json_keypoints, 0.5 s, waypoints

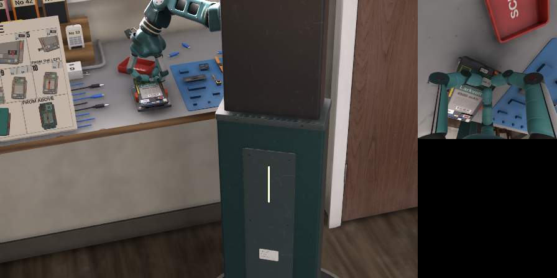R 252 422 24, 3 -3 -100, 45 -89 4, 19, tips 0 -18 136, 14 8 136, -16 9 137. Base. Camera -1395 -237 979, 80 24 -55, 26 -96 -5
{"arm": {"points": [249.3, 425.0, 144.4, 243.8, 438.8, 23.7, 261.0, 404.2, 25.2], "thumb": [0.0, -18.3, 136.5], "index": [14.3, 8.3, 136.3], "middle": [-15.7, 9.1, 136.8]}, "base": [0.0, 0.0, 0.000]}

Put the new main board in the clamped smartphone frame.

{"arm": {"points": [249.2, 424.8, 153.1, 243.2, 439.4, 32.4, 261.3, 403.2, 33.9], "thumb": [0.0, -18.0, 136.4], "index": [17.1, 9.4, 137.2], "middle": [-16.6, 9.4, 136.8]}, "base": [0.3, 0.0, 0.000]}
